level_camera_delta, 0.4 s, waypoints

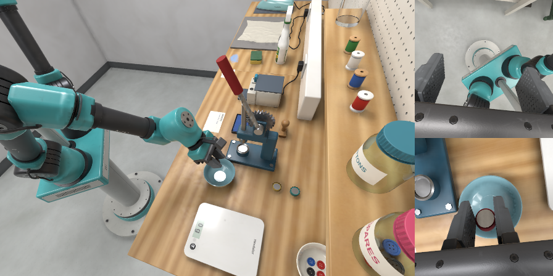R -35 575 346, 53 82 -20, -35 0 -94, 26. L -476 130 716, 34 91 -24, -43 -7 -90, 94. Camera 1572, -9 79 61, 99 12 0

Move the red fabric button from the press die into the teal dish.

R503523498500500500474 L500500500
